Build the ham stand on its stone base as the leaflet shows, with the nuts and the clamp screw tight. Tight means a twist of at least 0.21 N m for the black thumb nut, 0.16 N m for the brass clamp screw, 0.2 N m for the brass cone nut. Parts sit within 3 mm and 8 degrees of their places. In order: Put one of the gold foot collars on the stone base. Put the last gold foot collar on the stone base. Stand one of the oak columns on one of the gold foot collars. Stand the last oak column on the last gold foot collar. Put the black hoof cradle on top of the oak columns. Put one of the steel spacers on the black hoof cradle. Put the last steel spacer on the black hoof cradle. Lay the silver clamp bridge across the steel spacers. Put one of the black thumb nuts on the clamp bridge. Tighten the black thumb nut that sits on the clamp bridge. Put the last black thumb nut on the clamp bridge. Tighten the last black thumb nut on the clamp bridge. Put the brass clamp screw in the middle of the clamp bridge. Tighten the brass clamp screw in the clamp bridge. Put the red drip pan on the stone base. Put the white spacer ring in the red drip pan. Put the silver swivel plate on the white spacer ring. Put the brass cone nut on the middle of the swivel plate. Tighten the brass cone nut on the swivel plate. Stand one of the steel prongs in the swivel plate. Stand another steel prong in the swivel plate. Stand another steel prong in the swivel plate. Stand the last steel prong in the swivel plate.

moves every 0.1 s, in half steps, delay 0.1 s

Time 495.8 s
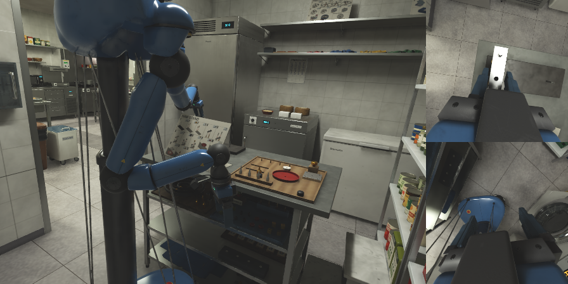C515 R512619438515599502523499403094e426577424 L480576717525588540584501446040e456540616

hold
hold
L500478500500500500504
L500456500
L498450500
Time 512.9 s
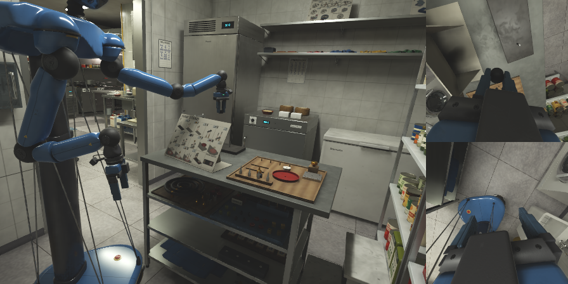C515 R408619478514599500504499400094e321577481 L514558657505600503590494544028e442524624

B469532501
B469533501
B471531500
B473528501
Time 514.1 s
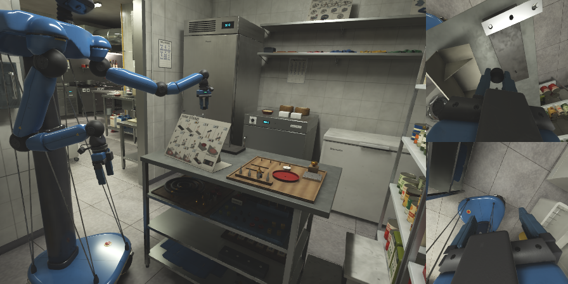C515 R383619507515599500505499400094e296577510 L488557687505600503590494544028e416524654

B497538501
B496544501
B496547500
B496547500
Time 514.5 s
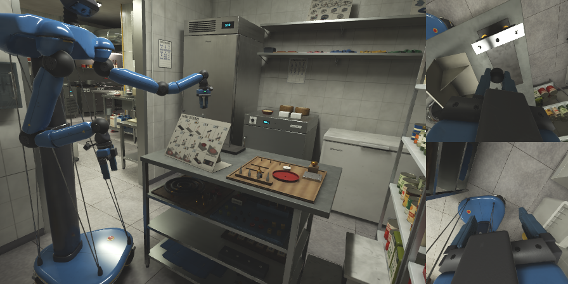C515 R382618524515599500505499400094e295577526 L486558705505600503589494544028e415524670

B496545500
B497540500
B497534500
B498527500
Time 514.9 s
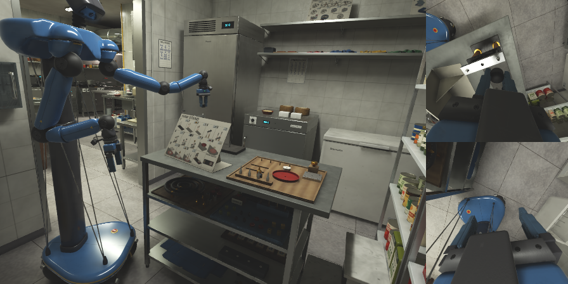C515 R381619544515599500505499400094e294577546 L485558725505600502589494544028e414524690

B499517500
hold
hold
hold
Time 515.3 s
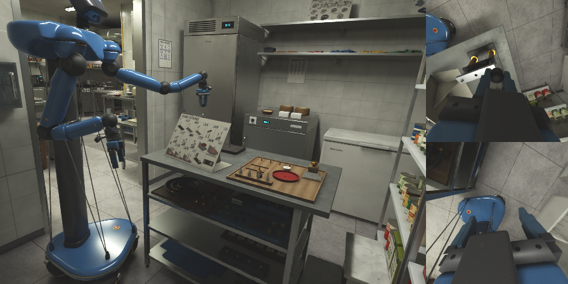C515 R380618553515599499505498400094e294577554 L485558734505600502589494544028e413524698

hold
hold
hold
hold
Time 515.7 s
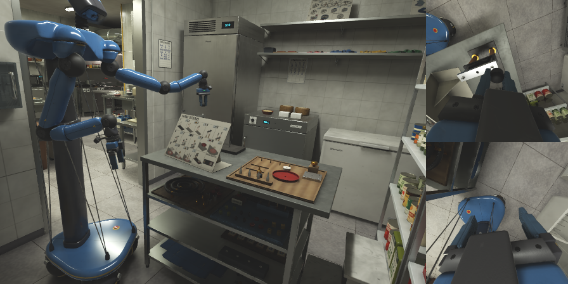C515 R381619551515599500505499400094e294577554 L485557731505600503589494544028e414524698

hold
hold
hold
hold
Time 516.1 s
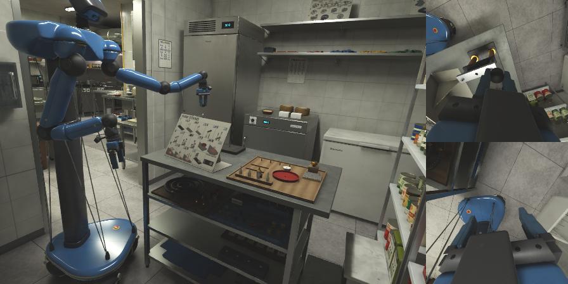C515 R381619552515599500505499400094e294577554 L485558733505600502589494544028e413524698

hold
hold
hold
hold
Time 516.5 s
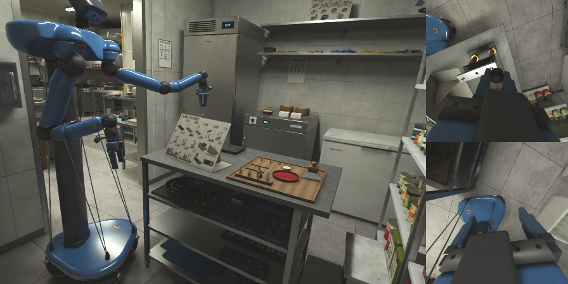C515 R381619552515599500505499400094e294577554 L485558732505600503589494544028e413524698

L498500502
hold
hold
hold
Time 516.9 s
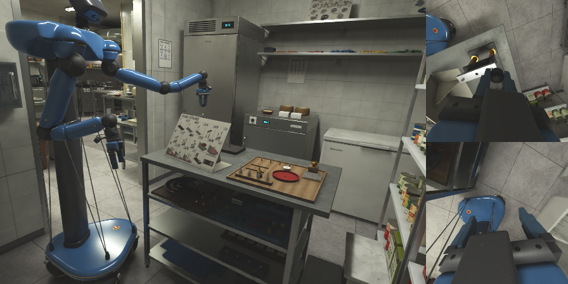C515 R381619552515599500505499400094e294577554 L485558733505600503589494544028e413524698

L494516494498502504500
L488530486496504506500
L488536484496504506500
L490534488498504506500
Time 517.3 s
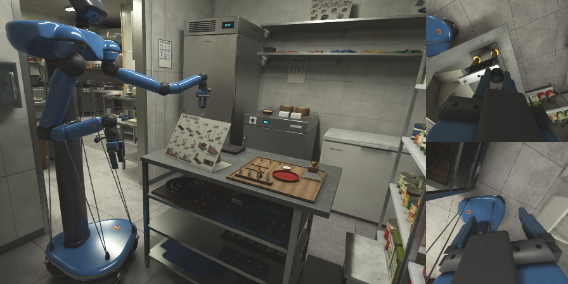C515 R381619552515599500505499400094e294577554 L483562731503600501590497543028e413526698

L494526494
L496518498
L498508500
hold
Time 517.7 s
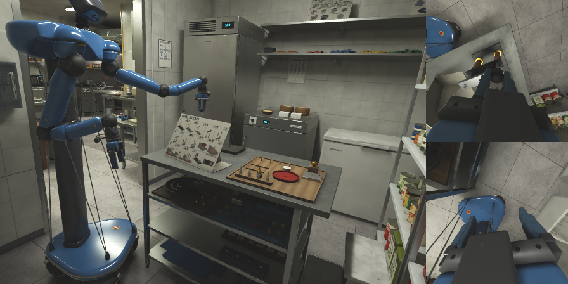C515 R381619552515599500505499400094e294577554 L482568730500600500591500541028e412529697

hold
hold
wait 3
L510500486
L518504476
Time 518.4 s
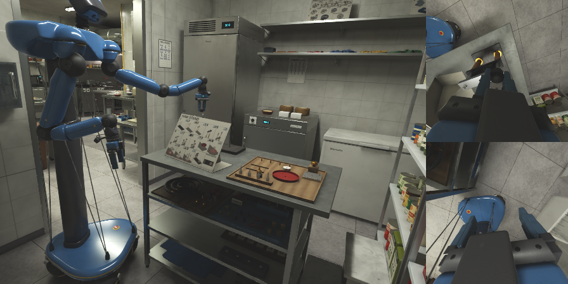C515 R381619552515599500505499400094e294577554 L482568730500600500591500542028e412529697

L516506480
L508510490
L502510498
L498510500
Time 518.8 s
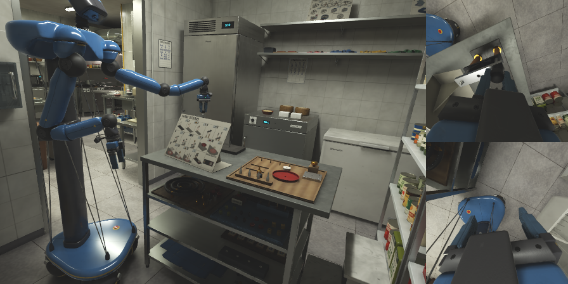C515 R381619552515599500505499400094e294577554 L485569726500600500591500541028e414528695

L498508500
L498508500
L500510500
L500510500
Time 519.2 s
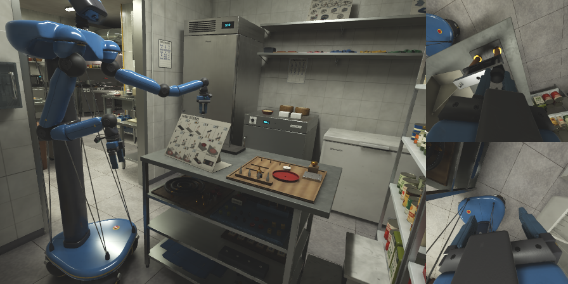C515 R381619552515599500505499400094e294577554 L485572726500600500591500541028e413529695

hold
hold
L498500500500544500500
L500500500500590500500
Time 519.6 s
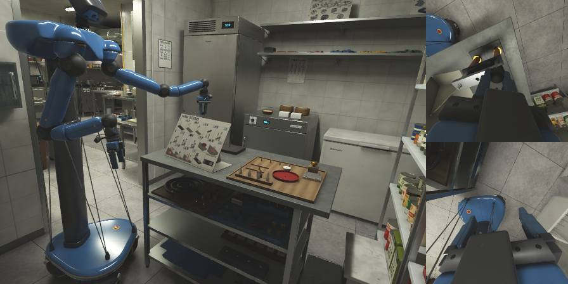C515 R381619552515599500505499400094e294577554 L485573726500600500593500537028e413529695

L500500500500606500500
L500500500500608500500
L500500500500608500500
L500500500500608500500
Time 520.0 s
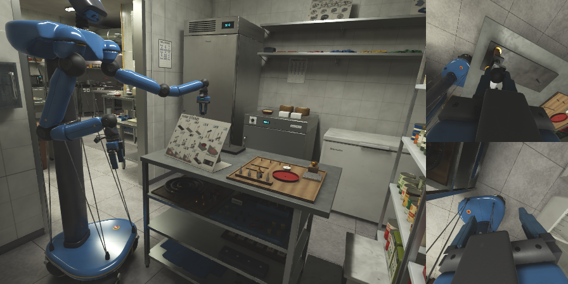C515 R380619552515599500505499400094e294577554 L485573726500600500591500459028e413529695

L500500500500608500500
L500500500500608498500
L500500500500606498500
L500500498500606500500
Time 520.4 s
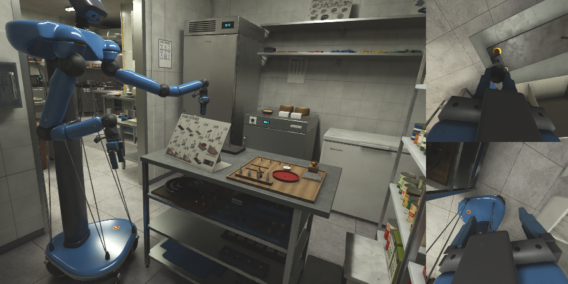C515 R381619552515599500505499400094e294577554 L485573726500600500532499405028e413529695

L502500498500608500500
L502500498500608500500
L500500498500608498500
L500500498500608498500
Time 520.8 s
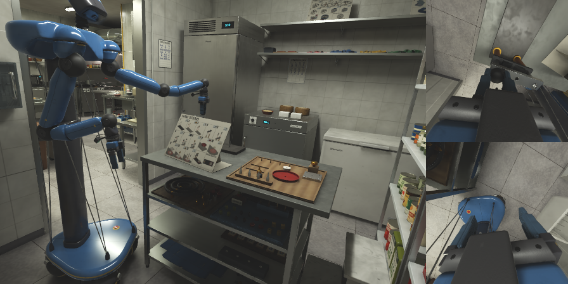C515 R380619552515599500505499400094e294577554 L485573726500600499453500412028e413529695

L500500498502608500500
L500500498502608500500
L500500496500608498500
L500500496500608498500
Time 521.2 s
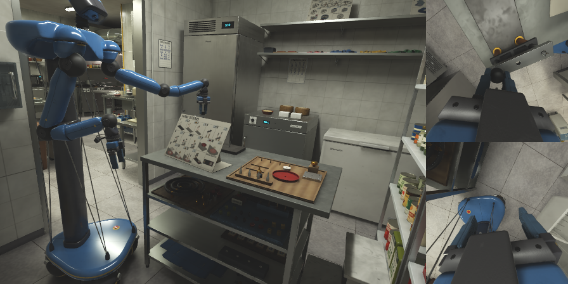C515 R381619552515599500505499400094e294577554 L485573726500600500403500474028e413529695

L500500496500608498500
L500500496500608498500
L500500496500608498500
L498500496500600500500
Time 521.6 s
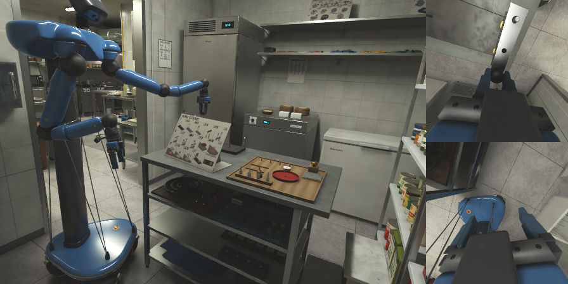C515 R381619552515599500505499400094e294577554 L485573726500600500415500553028e413529695

L498500496500562500500
hold
hold
L498500496500500500500
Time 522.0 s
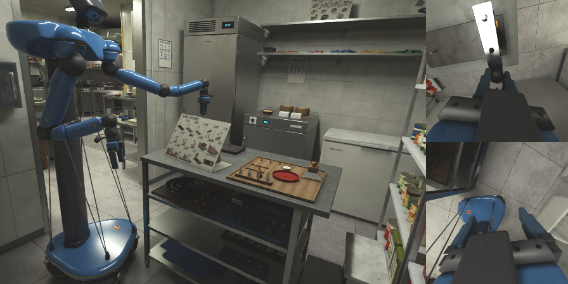C515 R381619552515599500505499400094e294577554 L485573726500600500441500581028e413529695

hold
L498500496498500500510
hold
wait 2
L500498500500492500500
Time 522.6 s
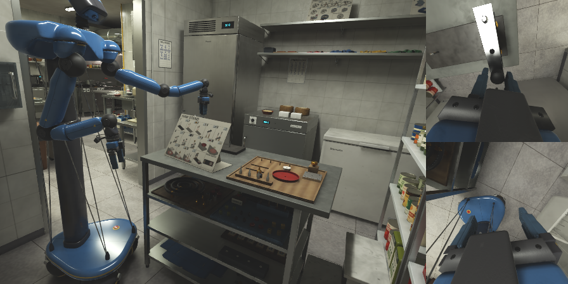C515 R381619552515599500505499400094e294577554 L485573726500600499441501581038e413529695

L500498502500452500500
L500498502500412500500
L500500502500394500500
L500500500500390500500
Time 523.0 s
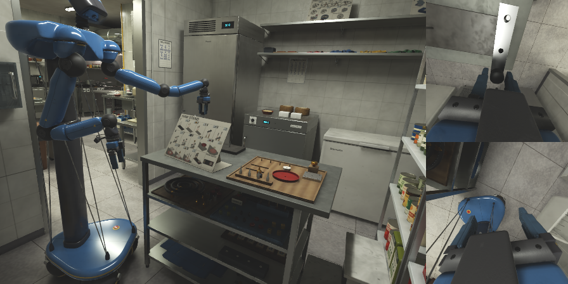C515 R381619552515599500505499400094e294577554 L485573726500600500412500547038e413529695

L498498498500392500500
L498498498500392500500
L500500500498390500500
L500500500498390500500
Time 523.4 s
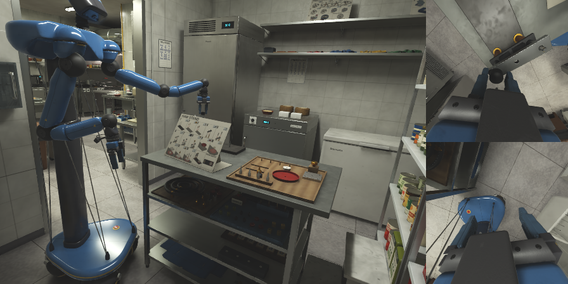C515 R381619552515599500505499400094e294577554 L485573726501600500406501467038e413530694

L500498502500390502500
L500498500500390502500
L500498500500390500500
L498500498500392500500
